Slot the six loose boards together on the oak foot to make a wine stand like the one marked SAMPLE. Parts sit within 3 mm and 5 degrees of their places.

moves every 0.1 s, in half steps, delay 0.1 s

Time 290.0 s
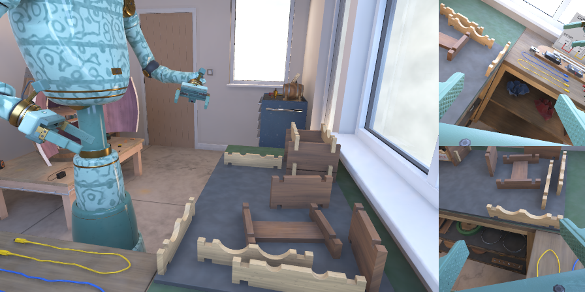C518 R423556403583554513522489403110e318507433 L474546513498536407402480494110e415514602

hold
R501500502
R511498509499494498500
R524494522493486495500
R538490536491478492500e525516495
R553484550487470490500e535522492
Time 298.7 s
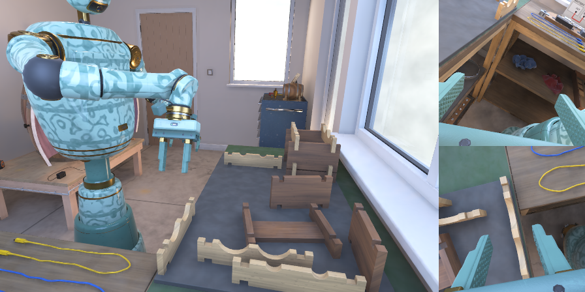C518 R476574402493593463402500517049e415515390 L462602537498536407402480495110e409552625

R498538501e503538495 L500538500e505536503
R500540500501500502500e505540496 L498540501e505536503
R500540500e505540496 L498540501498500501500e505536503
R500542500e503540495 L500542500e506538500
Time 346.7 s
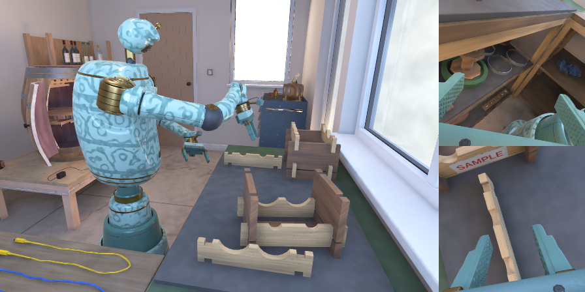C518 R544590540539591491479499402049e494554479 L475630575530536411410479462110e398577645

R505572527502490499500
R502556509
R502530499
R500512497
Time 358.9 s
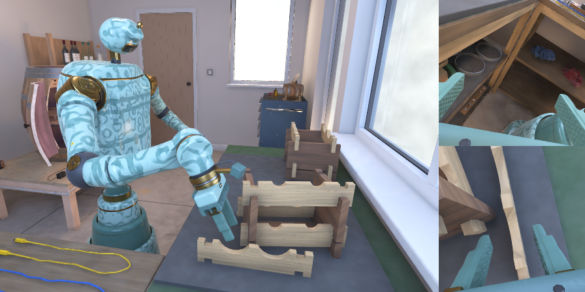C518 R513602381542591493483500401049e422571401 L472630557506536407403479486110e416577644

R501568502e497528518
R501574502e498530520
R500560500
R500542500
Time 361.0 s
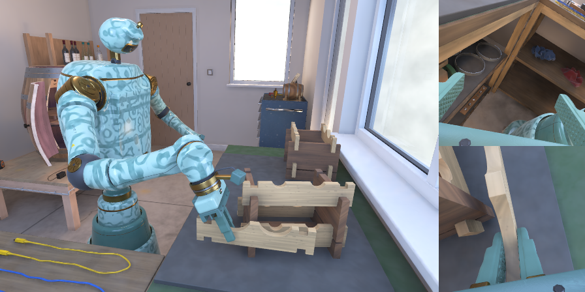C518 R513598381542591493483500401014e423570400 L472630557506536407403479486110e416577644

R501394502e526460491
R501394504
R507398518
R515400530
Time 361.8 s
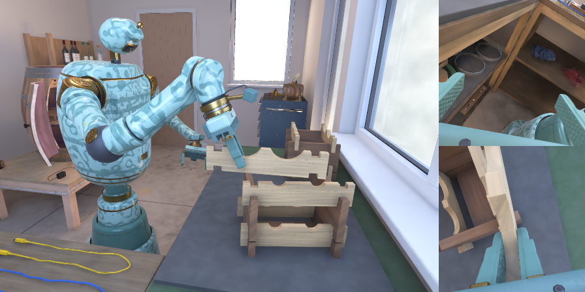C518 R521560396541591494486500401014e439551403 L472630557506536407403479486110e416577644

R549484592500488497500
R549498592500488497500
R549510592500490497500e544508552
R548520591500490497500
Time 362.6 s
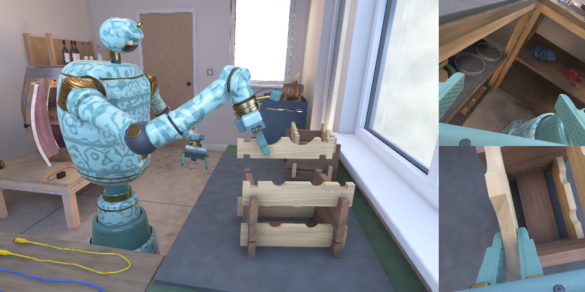C518 R540570430544590500501500400014e453556420 L472630557506536407403479486110e416577644

R500528503
hold
hold
hold
hold
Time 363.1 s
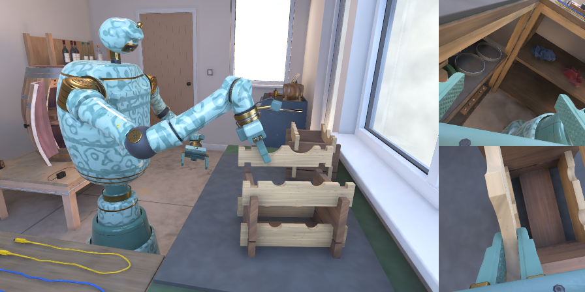C518 R540574430543590501501500400014e453558421 L472630557506536407403479486110e416577644

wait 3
R500516497
R503532497500498500500
R503534497
R500528500
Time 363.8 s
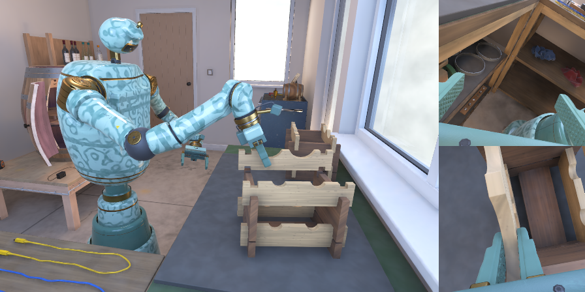C518 R541578430543590501502500400014e452560421 L472630557506536407403479486110e416577644

R497526500
R498522501
R499522498
R500522497
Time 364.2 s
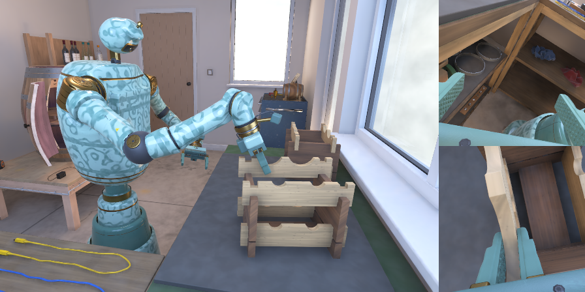C518 R540584430543590501502500400014e450563421 L472630557506535407403479486110e416577644

R499512498
hold
hold
R499502498500500500535
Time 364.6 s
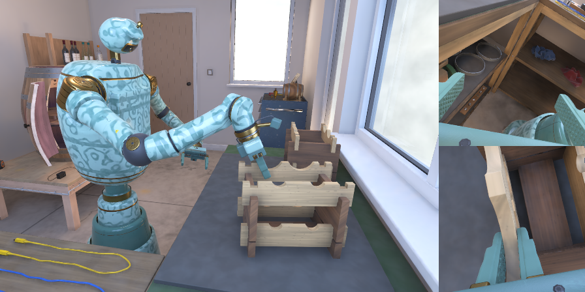C518 R540586430543590501502500400014e450563421 L472630557506535407403479486110e416577644

R499500498
R500498500
R500492500
R500472500
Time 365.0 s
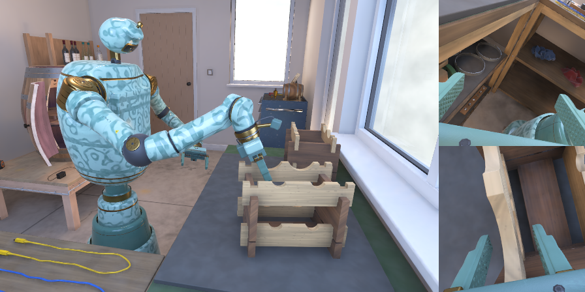C518 R540586429543590501502500400049e450563421 L472630557506536407403479486110e416577644

R498446501
R491420505
R479408512
R452424530
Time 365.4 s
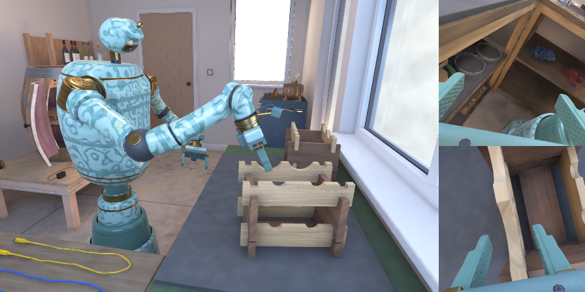C518 R539573430543590501502500400049e453556420 L472630557506536407403479486110e416577644

R427448546
R413468552
R413480552
R427490544e477492470
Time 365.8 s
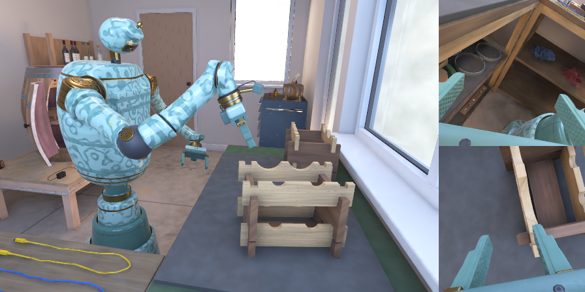C518 R524562440544590500502499400049e447555412 L472630557506535407403479486110e416577644

R449496530e486492480
R475500516e494494490
R491502505e499496496
Re500498500
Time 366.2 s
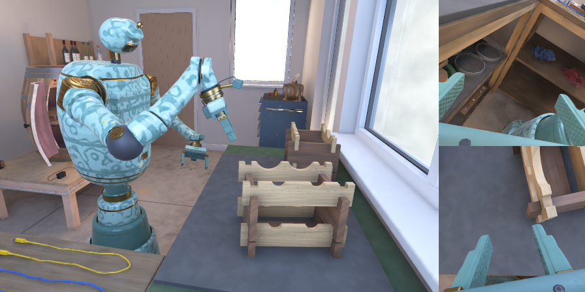C518 R515561445544590500502499400049e445554409 L472630557506535407403479486110e416577644

hold
hold
hold
hold
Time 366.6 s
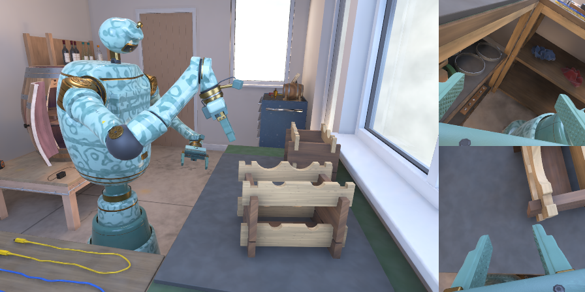C518 R515561445543590501502500400049e445554409 L472630557506536407403479486110e416577644

hold
hold
hold
hold
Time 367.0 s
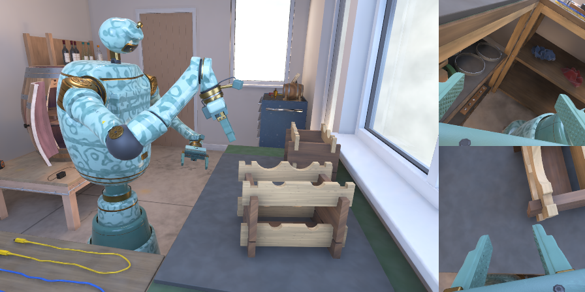C518 R515561445543590501502500400049e445554409 L472630557506535407403479486110e416577644

hold
hold
hold
hold
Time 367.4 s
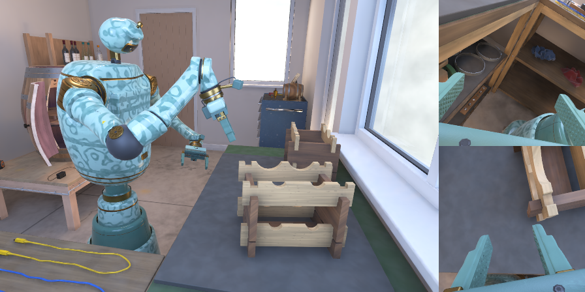C518 R515561445543590501502500400049e445554409 L472630557506536407403479486110e416577644

done
